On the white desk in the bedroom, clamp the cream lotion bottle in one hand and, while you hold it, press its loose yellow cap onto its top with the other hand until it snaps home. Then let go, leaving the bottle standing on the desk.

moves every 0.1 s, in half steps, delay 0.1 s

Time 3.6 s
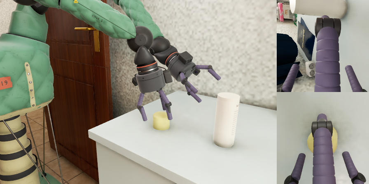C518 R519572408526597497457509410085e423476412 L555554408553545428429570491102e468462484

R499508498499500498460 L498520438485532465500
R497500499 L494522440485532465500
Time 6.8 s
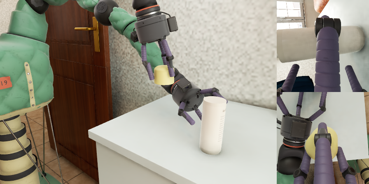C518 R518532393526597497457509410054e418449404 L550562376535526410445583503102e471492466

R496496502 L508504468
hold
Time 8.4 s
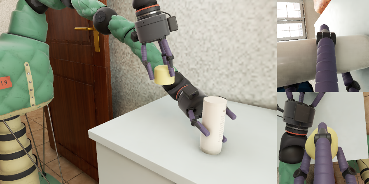C518 R518532393526597497457509410054e418450404 L552564370535526410445584503074e470496463

L464470524
L441468540
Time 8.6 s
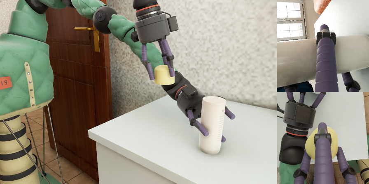C518 R519532393526597497457509410054e418450404 L550563372535526410445584503074e470492464

R496494502500500500500 L422476552
L408488560e474444546
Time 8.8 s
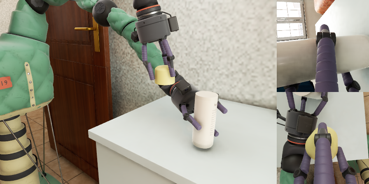C518 R519531393526597497457509410054e418450404 L544561376535526410445584503074e469485468

L405492564
L409496562
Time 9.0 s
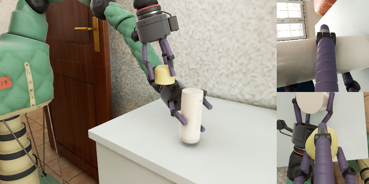C518 R519532393525597497457509410054e418450404 L536561381535526410445584503074e466480472

R496498500 L413500556
R496508500 L433510541
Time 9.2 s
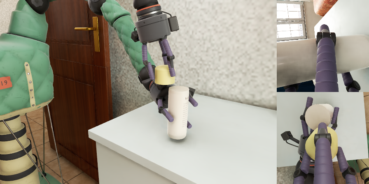C518 R519531393526597497457509410054e418450404 L529561387535526410445584503074e464477476

R496520500 L455518528
R496520500 L478514514
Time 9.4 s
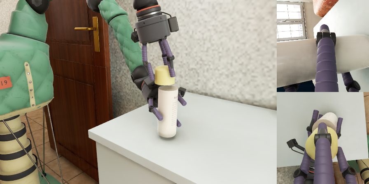C518 R519533393526597497457509410054e418451404 L524563389535526410445584503074e462476478

hold
hold
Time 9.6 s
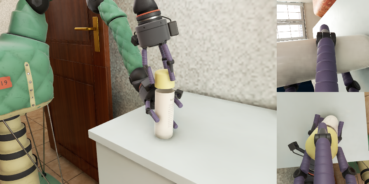C518 R519535393526597497457509410054e418452404 L524564390535526410445584503074e462477478

hold
hold
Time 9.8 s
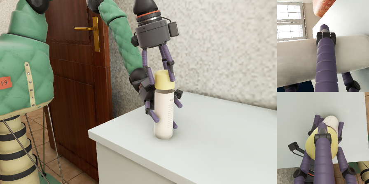C518 R519535393526597497457509410054e418452404 L523564390535526410445584503074e462477478

hold
R496502500
R496510502
R496516502
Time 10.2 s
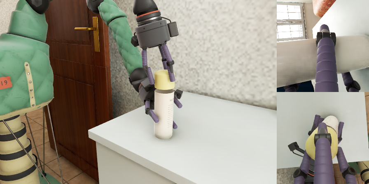C518 R519535393526597497457509410054e419453404 L523564390535526410445584503074e462477478

R496520502
R497520499
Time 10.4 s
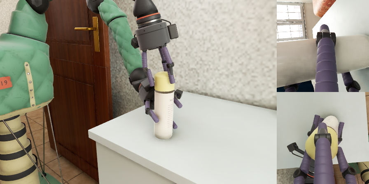C518 R519537393526597497457509410054e419454404 L523564390535526410445584503074e462477478

R496522500
R496524500
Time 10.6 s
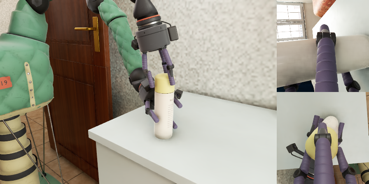C518 R519538393526597497457509410054e419454404 L523564390535526410445583503074e462477478

hold
hold
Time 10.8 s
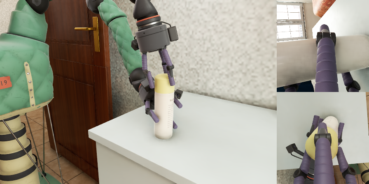C518 R519538393526597497457509410054e419455404 L524564390535526410445583503074e463477478

R496508500
R496494500
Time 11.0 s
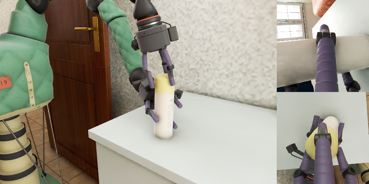C518 R519538393525597497457509410054e419455404 L523564390535526410445584503074e463477478

R496492500
hold
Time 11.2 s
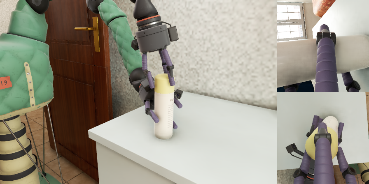C518 R519538393525597497457508410054e419454404 L524564390535526410446584503074e462477478

hold
R496492500501500497500 L496496502
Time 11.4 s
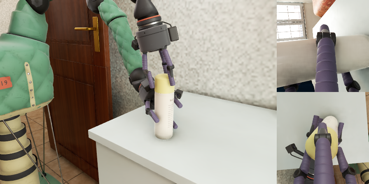C518 R519538393525597497457508410054e419454404 L524564390535526410446584503074e462477478

hold
R497492499501500497530 L496498502500502500528
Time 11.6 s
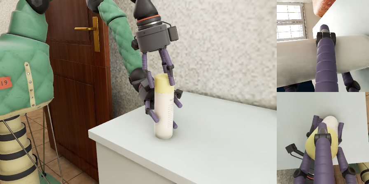C518 R519538393525597497457508410054e419454404 L523564390535526410446584503074e462477478

hold
hold
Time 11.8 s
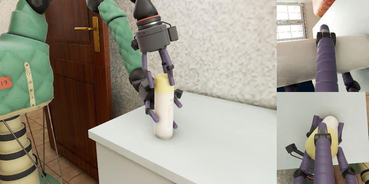C518 R519538393525597497457509410054e419454404 L524564390534526410446584504074e462477478

hold
R496496502500500500500 L496496500498500501500
